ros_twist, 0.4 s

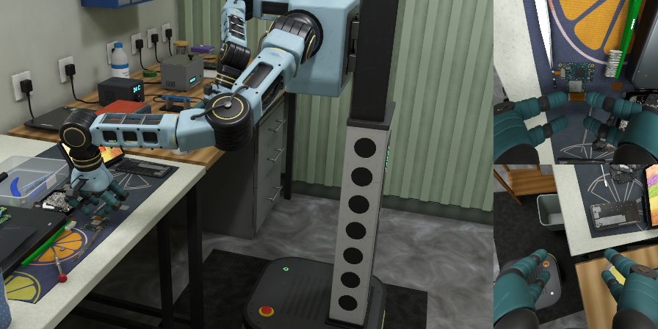R 309 165 846, 22 36 -91, 97 -20 15, 80, tips 19 -48 131, 19 48 131, -19 48 131, -19 -48 131. L 424 532 765, 1 -17 -99, 100 7 0, 20, tips 19 18 108, 19 -18 108, -19 -18 108, -19 18 108. Camera -221 1430 1363, 29 -87 -41, -95 -32 1

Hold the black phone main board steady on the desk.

right_twist: {linear: {x: 0.000, y: 0.000, z: 0.000}, angular: {x: 0.00, y: 0.00, z: 0.00}}
right_gripper: {position: 0.080}
right_thumb: {thumb_x: 0.000, thumb_y: 0.000, thumb_z: 0.000}
right_index: {index_x: 0.000, index_y: 0.000, index_z: 0.000}
right_middle: {middle_x: 0.000, middle_y: 0.000, middle_z: 0.000}
right_ring: {ring_x: 0.000, ring_y: 0.000, ring_z: 0.000}
left_twist: {linear: {x: -0.001, y: -0.002, z: -0.033}, angular: {x: 0.00, y: 0.00, z: 0.00}}
left_gripper: {position: 0.019}
left_thumb: {thumb_x: 0.000, thumb_y: 0.003, thumb_z: 0.004}
left_index: {index_x: 0.000, index_y: -0.007, index_z: 0.004}
left_middle: {middle_x: 0.000, middle_y: -0.007, middle_z: 0.004}
left_ring: {ring_x: 0.000, ring_y: 0.007, ring_z: 0.004}
